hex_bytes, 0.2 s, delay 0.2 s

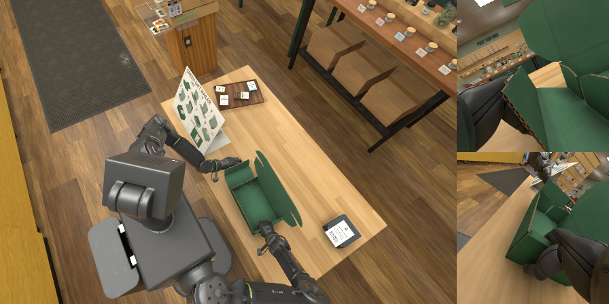R 173 1203 167, -8 100 5, -27 -7 96, 8, tips 13 25 104, 19 44 105, 4 48 105, -10 51 102, -23 67 92. L 60 1174 474, 50 86 -6, -76 40 -51, 64, tips 13 -1 105, 18 -77 105, 3 -78 106, -11 -78 102, -24 -79 90. Base. Camera 1219, 1 90 44, 100 -1 0

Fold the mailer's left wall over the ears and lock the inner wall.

800800800800800800FFF80080080080080080080080080080080080080080080090B7D87C77C379B8FC341800800800800800800800800800800800800800800800800800800
